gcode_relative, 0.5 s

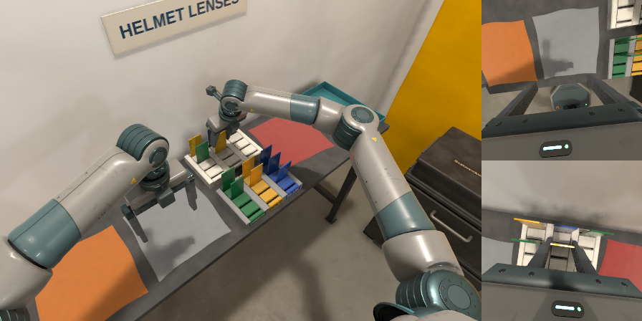R 804 -282 85, 34 -1 -94, 0 -100 1, 51. L 577 41 188, 0 0 -100, 0 -100 0, 128. Base. Camera 195 137 829, 50 -42 -76, -64 -77 1

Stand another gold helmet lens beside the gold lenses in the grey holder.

T1 G91 G1 X0.6 Y-0.1 Z15.9 A0.1 B0.1 C0.0 S46.8
